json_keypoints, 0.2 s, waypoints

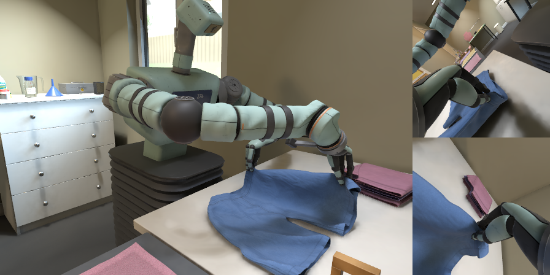R 621 67 108, 18 12 -98, 16 98 15, 0, tips 11 31 105, 18 41 105, 4 42 106. L 359 46 78, 0 -27 -96, 2 96 -27, 0, tips 12 -31 105, 18 -42 105, 4 -41 105. Base. Camera 800 -628 366, -66 71 -23, 73 69 1
{"right": {"points": [599.5, 52.3, 224.8, 619.4, 57.4, 106.1, 622.5, 76.9, 109.1], "thumb": [11.1, 30.7, 105.4], "index": [18.2, 41.3, 105.3], "middle": [4.2, 42.1, 105.9]}, "left": {"points": [359.7, 78.7, 193.4, 359.7, 55.5, 75.2, 359.2, 36.3, 80.7], "thumb": [11.5, -30.9, 104.5], "index": [18.0, -42.1, 105.5], "middle": [3.8, -41.1, 104.8]}, "base": [0.0, 0.0, 0.000]}

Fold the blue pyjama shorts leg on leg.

{"right": {"points": [599.8, 29.6, 238.9, 618.7, 37.1, 120.2, 621.5, 56.6, 123.6], "thumb": [16.6, 64.2, 88.6], "index": [15.0, 21.3, 94.5], "middle": [4.2, 30.6, 99.0]}, "left": {"points": [358.5, 59.5, 205.3, 358.3, 42.2, 86.1, 357.7, 22.7, 90.6], "thumb": [16.6, -61.4, 89.1], "index": [15.1, -19.8, 93.4], "middle": [4.2, -32.1, 99.1]}, "base": [0.2, 0.1, 0.000]}
